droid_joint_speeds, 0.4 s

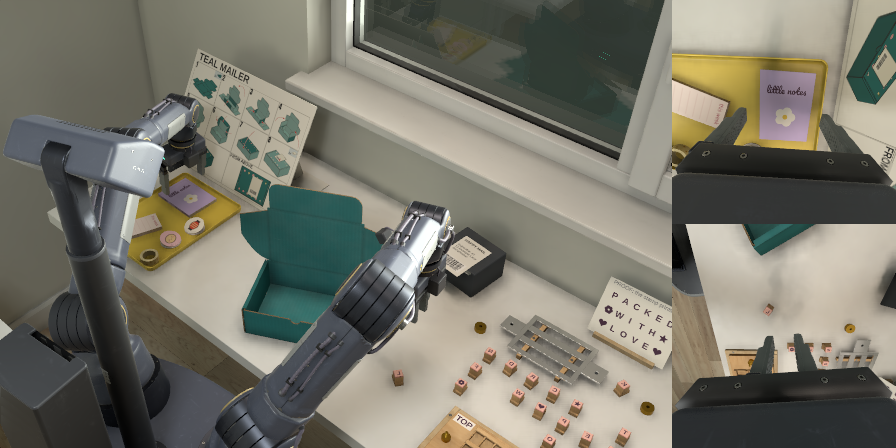R joints 13 21 19 93 -28 71 -75, 464 -257 183, 0 0 -100, 100 1 0, 26. L joints 16 53 -18 48 -12 68 59, 594 497 70, 2 14 -99, 99 -15 0, 100. Torso joints 405. Base. Camera -485 -746 1343, 61 44 -66, 58 -81 0

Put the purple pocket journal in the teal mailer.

[0.00, 0.00, 0.00, 0.00, 0.00, 0.00, 0.00, 0.76, 0.03, 0.13, -0.01, 0.05, 0.02, -0.18, 0.06, 0.09, 0.000, 0.000, 0.000, 0.000]
